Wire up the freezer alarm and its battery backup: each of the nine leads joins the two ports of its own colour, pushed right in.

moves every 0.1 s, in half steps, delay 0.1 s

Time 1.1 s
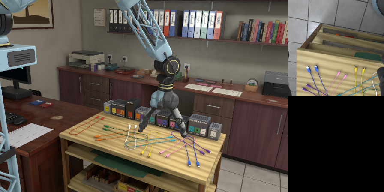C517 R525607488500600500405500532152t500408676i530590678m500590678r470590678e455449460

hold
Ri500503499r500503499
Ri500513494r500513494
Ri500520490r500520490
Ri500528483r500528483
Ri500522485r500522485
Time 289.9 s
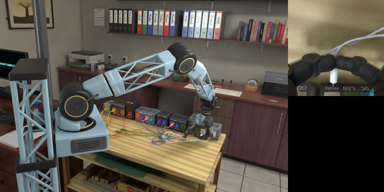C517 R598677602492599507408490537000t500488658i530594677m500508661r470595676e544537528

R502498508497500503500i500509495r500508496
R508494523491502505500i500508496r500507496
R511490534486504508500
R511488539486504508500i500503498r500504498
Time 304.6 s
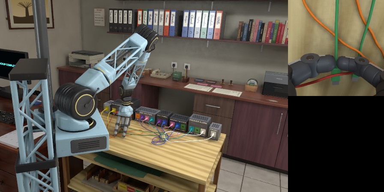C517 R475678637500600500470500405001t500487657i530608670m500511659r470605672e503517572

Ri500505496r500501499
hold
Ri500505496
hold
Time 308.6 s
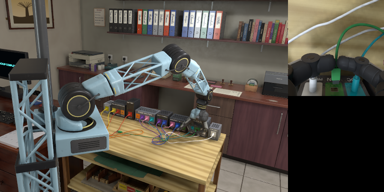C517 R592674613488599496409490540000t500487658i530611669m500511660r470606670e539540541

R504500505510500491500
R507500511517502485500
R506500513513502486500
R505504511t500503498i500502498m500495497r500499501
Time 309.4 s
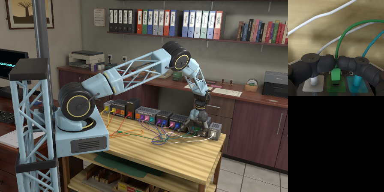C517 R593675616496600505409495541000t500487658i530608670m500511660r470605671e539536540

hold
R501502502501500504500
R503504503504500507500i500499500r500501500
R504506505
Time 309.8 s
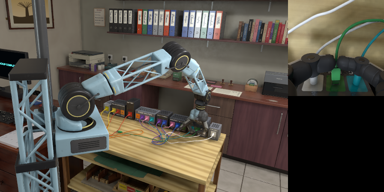C517 R593675616494600505409492541000t500487658i530613666m500511660r470607670e540538539

R504504507i500497502
R503502512500496500500i500495503r500499501
R506502513500494500500t500503498i500493504m500495497r500497502
R506502513
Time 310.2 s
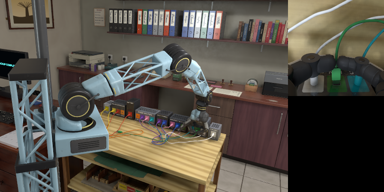C517 R594675616493600506409491540000t500488657i530608669m500511660r470606671e540539539

Ri500496502r500498501
Ri500499501
Ri500501500r500502499
R499504511i500503498r500504497
R500506515499496502500i500506496r500507495
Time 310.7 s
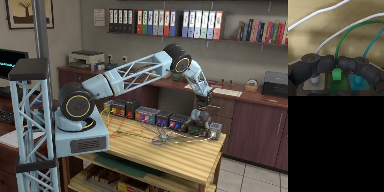C517 R595675617494600506408492539000t500488657i530606671m500511660r470606671e540539539

R499508519i500508495r500508495
R498510521498496501500i500507495r500507495
R498510521500496500500i500505496r500505497
R498508523i500503498r500503498
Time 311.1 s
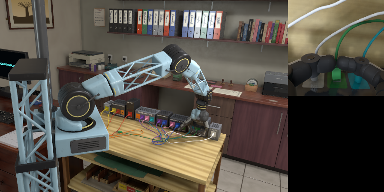C517 R595675618494600504408493538000t500487657i530614665m500511660r470614665e540540541

R501508525m500494497
R502508529t500504499r500499500
R501508535i500498501m500493497
R504508538t500505498m500492496r500498501
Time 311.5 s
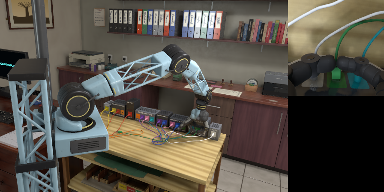C517 R595675618494600504408493538000t500487657i530615664m500511660r470615665e540540541

R505508542
R505508542t500506498i500498501m500491495r500498502
hold
Rt500507497i500498502m500489494r500498502
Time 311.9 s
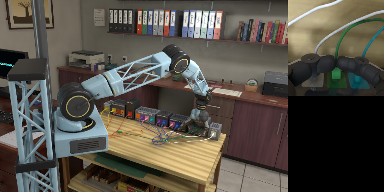C517 R595675618495600504408494539000t500488657i530613666m500511660r470613666e539541542

hold
Ri500498502r500498501
R500506531t500504498i500502499m500493495r500502498
R497506519t500497500i500508494m500501499r500509493
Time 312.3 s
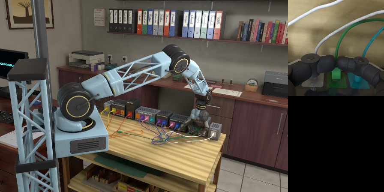C517 R595675618495600504408494539000t500487657i530612667m500510660r470611667e539540542

R496504509t500493501i500512490m500507500r500513490
R497502505t500493501i500510491m500508501
R499502502t500494501m500508501
R502500501t500495501m500503500r500502498
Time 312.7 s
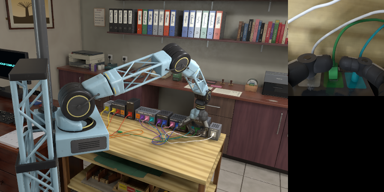C517 R594675619494600505408493537011t500482657i530623658m500516660r470623658e539539541

R504500499
Rt500496502i500501500m500499500
Rt500497502
hold
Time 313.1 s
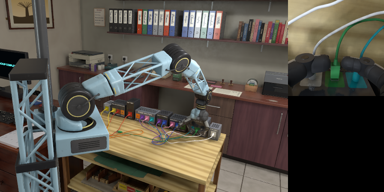C517 R594674618494600505407492537015t500480657i530626656m500518660r470624657e540539540

R498504501t500500501m500499500
R497506505t500502500i500498501m500497499r500499501
R496510507t500505499i500496503m500493497r500494505
R496510507t500510496i500494505m500486492r500493506
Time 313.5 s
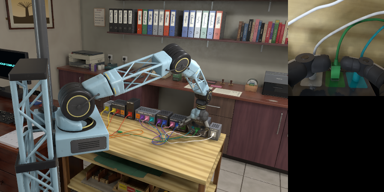C517 R594674619494600505408493537010t500481657i530623658m500515659r470623658e540539541

Rt500514493i500492506m500478487r500492506
Rt500515492i500492506m500479487r500492506
Rt500516491i500492506m500478487r500492506
R497504505t500517491i500492505m500477486r500492505
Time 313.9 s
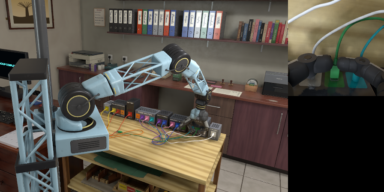C517 R594675619494600505407493537005t500483657i530615664m500511657r470614665e540539541

R496500507t500517490i500492505r500492505
R497500511t500518490i500492505m500476485r500492505
R500502516t500518489i500492505m500476484r500492505
R503502520i500492505r500492505
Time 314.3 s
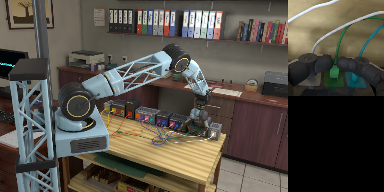C517 R594674619494600504408493537004t500484658i530606671m500511659r470605671e539539541

R506502521i500491504r500493504
R507504525
R508504529
R508504531i500498501
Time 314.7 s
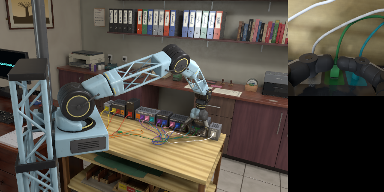C517 R595674620494600504408493538004t500484658i530595675m500511659r470597676e539540542

R508506531
hold
hold
R503506532t500517490m500480487
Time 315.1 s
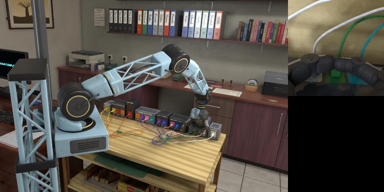C517 R595674620495600505407494537000t500487656i530594676m500505656r470598675e539540542

hold
R502506531i500501500m500481488r500499500
R500506523t500511494i500508496m500488493r500504498
R498504515t500501499i500520489m500501500r500516490
R498504507t500494501i500522487m500511503r500518489
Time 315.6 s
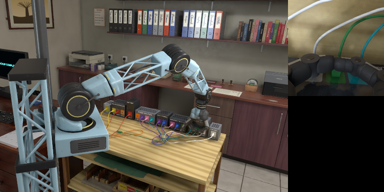C517 R595674620495600505407494537000t500487657i530599674m500505656r470600674e539540542

R495502505t500492502i500520486m500513504r500522484
R497502503t500492502i500513490m500514505r500517487
R500500500t500494501m500510503r500512490
Rt500495501i500504497m500504501r500509492
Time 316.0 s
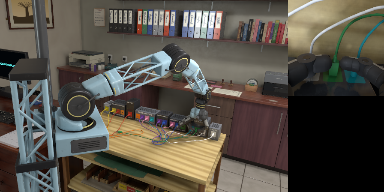C517 R594673621494600505407493537016t500480658i530624658m500519661r470626656e539539542

R503502497m500499500r500506494
Rm500497499r500506494
Rr500498502
R500502500t500498502r500494506
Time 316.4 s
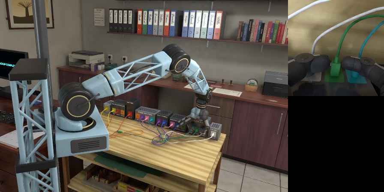C517 R595673620494600505407492537016t500479657i530624658m500518660r470631651e540540541

R498496501t500499502
R498488501t500497502m500501500r500500499
R497476497t500497501m500502500r500501499
R494462493501498502500t500499499
